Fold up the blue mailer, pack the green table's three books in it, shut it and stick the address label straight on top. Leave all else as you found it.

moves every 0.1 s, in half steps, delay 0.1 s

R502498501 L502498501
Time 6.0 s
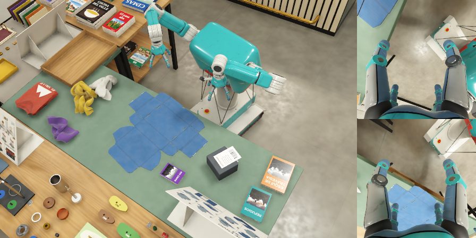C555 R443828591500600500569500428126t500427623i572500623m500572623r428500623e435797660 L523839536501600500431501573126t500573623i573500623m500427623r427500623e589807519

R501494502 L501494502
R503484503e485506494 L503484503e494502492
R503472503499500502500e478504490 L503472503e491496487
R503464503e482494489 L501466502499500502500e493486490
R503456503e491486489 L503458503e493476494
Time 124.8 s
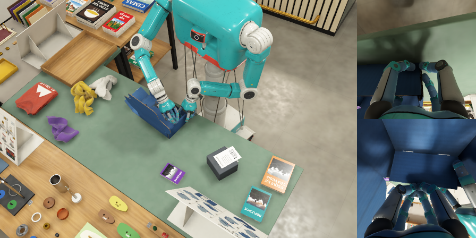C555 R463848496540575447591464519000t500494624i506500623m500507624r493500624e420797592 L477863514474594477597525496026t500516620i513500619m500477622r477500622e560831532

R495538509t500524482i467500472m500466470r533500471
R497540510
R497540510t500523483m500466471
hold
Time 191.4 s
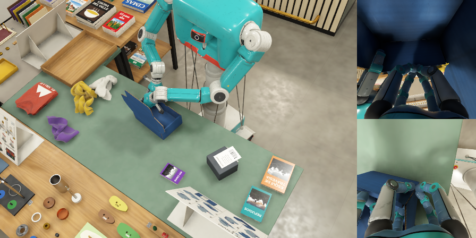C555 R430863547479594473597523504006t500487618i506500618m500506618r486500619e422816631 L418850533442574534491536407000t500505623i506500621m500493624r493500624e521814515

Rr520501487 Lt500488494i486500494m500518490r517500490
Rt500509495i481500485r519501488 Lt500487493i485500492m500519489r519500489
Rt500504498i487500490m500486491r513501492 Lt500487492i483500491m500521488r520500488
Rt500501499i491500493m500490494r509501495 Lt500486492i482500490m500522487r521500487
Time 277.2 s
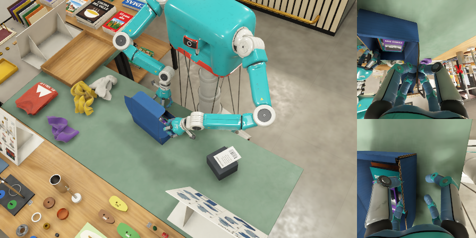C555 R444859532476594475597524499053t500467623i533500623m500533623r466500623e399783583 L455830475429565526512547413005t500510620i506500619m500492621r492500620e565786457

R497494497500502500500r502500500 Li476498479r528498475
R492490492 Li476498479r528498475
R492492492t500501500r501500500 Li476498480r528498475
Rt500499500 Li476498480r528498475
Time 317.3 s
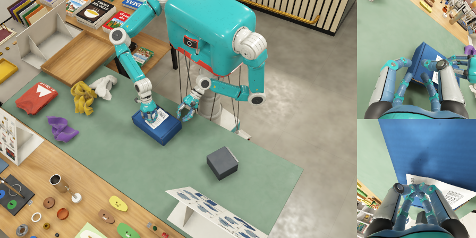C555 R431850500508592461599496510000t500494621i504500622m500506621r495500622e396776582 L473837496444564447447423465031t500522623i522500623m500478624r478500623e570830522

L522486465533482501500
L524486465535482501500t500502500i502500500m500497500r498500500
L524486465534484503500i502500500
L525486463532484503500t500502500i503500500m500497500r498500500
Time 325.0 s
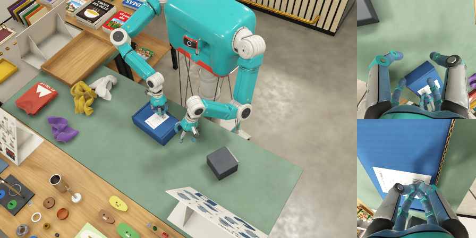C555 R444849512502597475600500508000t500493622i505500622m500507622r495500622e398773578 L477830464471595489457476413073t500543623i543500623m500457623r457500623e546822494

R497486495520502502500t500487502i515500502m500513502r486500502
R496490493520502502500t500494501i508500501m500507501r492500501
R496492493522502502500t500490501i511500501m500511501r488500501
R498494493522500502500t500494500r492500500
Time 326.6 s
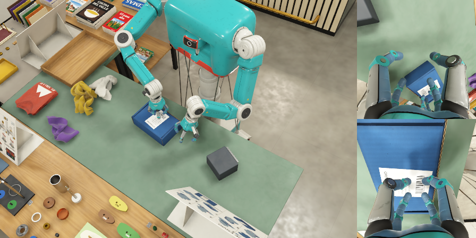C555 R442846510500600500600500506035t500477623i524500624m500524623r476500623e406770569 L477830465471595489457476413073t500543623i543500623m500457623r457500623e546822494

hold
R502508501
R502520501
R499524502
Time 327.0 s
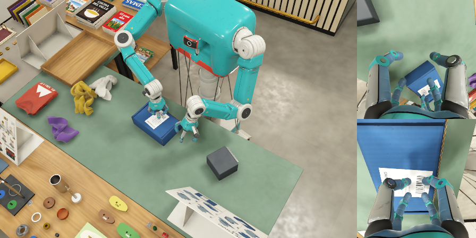C555 R442847510500600500600500506035t500477623i524500624m500524623r476500623e406770569 L477830465471595489457476413073t500543623i543500623m500457623r457500623e546822494

R500522500
R502514501
R499508502r499500501
R498492499t500499501
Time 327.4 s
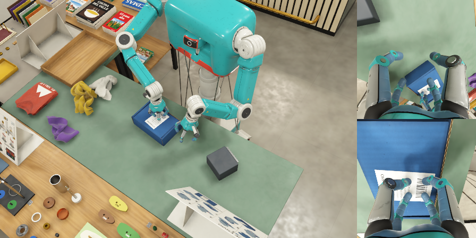C555 R442850510500600499600500506034t500477623i524500623m500524623r477500622e407772569 L478829465471595488457476413073t500543623i543500623m500457623r457500623e546822494

R491474493i499500500
R473470476
R457482459
R459502460
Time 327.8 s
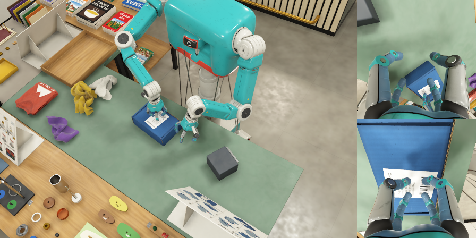C555 R439846507500600500600500506035t500476624i524500623m500524623r476500623e406770568 L477830465471595489457476413073t500543623i543500623m500457623r457500623e546822494

R469514469
R482522483
R493524494
R498516499
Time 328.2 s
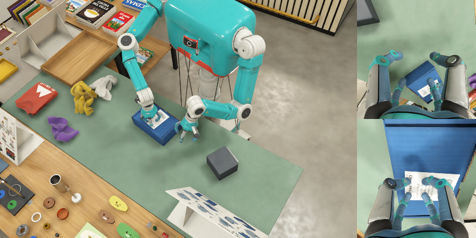C555 R432849500500600500600500506035t500476624i523500623m500524623r476500623e410772566 L477830465471595489457476413073t500543623i543500623m500457623r457500623e546822494

R499516502t500499500
hold
Rm500499500
Rr498500501
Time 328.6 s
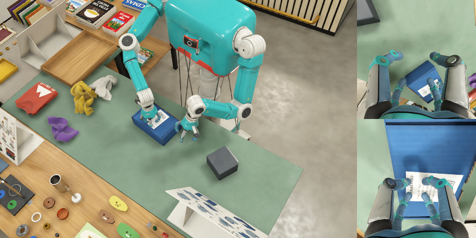C555 R432850499500600499600500506034t500477623i524500623m500524623r477500622e411773565 L478829465471595488457476413073t500543623i543500623m500457623r457500623e546822494

hold
R499508504t500498501i501500500r497500501
R493478509500500500500m500500501r497500502
R486444515498500499500t500496501i503500500m500502500r494500502e462460516
R466432532492500498500t500498500i502500500r497500500
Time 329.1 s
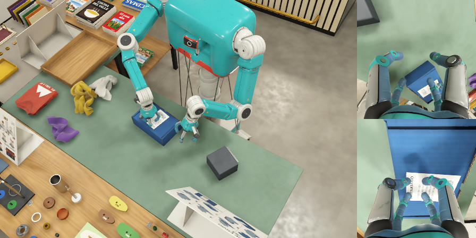C555 R431847500500600499600500506035t500475623i524500623m500524623r475500624e409772566 L477830465471595489457476413073t500543623i543500623m500457623r457500623e546822494

R450448552487500496500t500497500i503500500m500504500r497500500
R440462560484498498500m500503500r499500499
R435468561484498498500t500497500i503500500m500504500r498500500
R436468559484498498500
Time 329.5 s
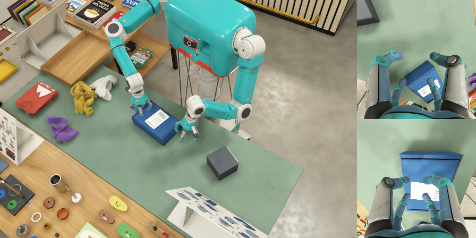C555 R419836511501599489600499507042t500472623i527500623m500527623r472500623e394764579 L477830465471595489457476413073t500543623i543500623m500457623r457500623e546822494

R436466559486498498500t500497500i504500500m500504500r496500500
R435466561487500496500r497500500
R435468561485500496500t500497500i504500500m500503500r496500500
R438470559484498498500t500497500m500503500e473474596
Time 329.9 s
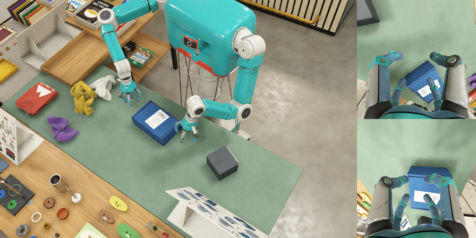C555 R404829523503597477600498507048t500469623i531500623m500531623r469500623e383759600 L477830465471595489457476413073t500543623i543500623m500457623r457500623e546822494

R441470554486498498500m500502500
R466480534492500500500
R490492512496500499500
hold
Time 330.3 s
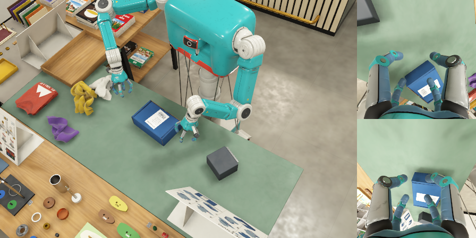C555 R394824532504595469600498508053t500467623i533500623m500533623r467500623e378755618 L477830465471595489457476413073t500543623i543500623m500457623r457500623e546822494

R500498500
hold
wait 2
R499498502
hold
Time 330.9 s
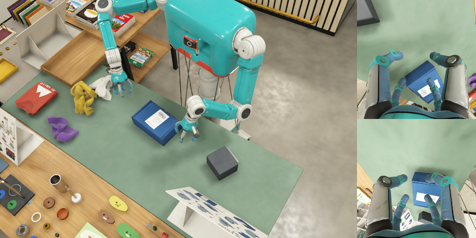C555 R394825532505595469600498508053t500467623i533500623m500533623r467500623e378755618 L477830465471595489457476413073t500543623i543500623m500457623r457500623e546822494

hold
hold
hold
hold
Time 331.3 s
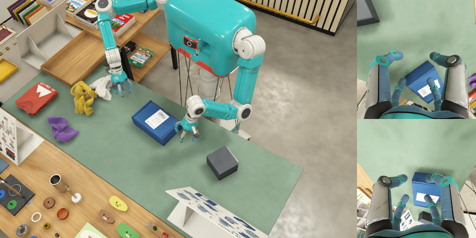C555 R394825532505595469600498508053t500467623i533500623m500533623r467500623e378755618 L477830465471595489457476413073t500543623i543500623m500457623r457500623e546822494

hold
hold
hold
hold
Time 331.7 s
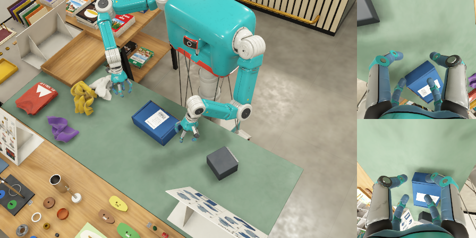C555 R394825532505595469600498508053t500467623i533500623m500533623r467500623e378755618 L477830465471595489457476413073t500543623i543500623m500457623r457500623e546822494

done
